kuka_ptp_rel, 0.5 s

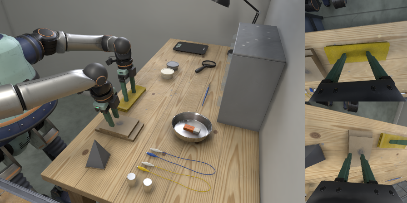R joints 102 13 -97 74 -67 73 -121, 489 35 950, -1 32 -95, 0 95 32, 28. L joints 68 54 -57 109 78 -104 48, 440 263 908, 11 0 -99, 1 100 0, 64. Torso joints 282. Camera 831 -493 1461, -28 77 -57, 93 36 2

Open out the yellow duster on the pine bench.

R: PTP_REL {A1 -1.83, A2 -10.06, A3 0.19, A4 -5.99, A5 0.16, A6 -5.38, A7 3.77}
L: PTP_REL {A1 -0.37, A2 6.97, A3 5.42, A4 -12.56, A5 12.40, A6 3.70, A7 -15.52}
L: GRIP(34.7)
